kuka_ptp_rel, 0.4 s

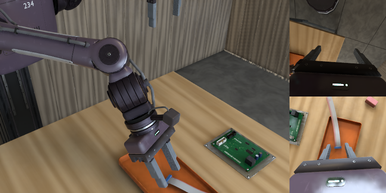R joints 107 1 -126 42 -53 19 135, 767 -72 32, 49 6 -87, 12 -99 0, 46. L joints 158 28 -147 89 -84 55 124, 481 281 213, 0 0 -100, 0 100 0, 110. Torso joints 571. Camera 1022 -454 570, -52 62 -58, 76 65 0

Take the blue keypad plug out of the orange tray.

R: PTP_REL {A1 -0.23, A2 0.49, A3 0.22, A4 0.71, A5 0.25, A6 -0.65, A7 0.08}
